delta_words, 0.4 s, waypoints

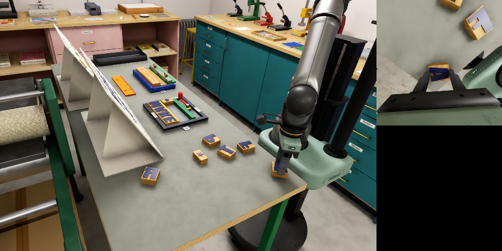R 311 520 606, 0 100 0, 22 0 98, 50. Base. Camera 556, 3 54 84, 100 -5 0

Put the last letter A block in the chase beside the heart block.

R left 36 up 54 away 37 ccw 11 close 9 B500500500
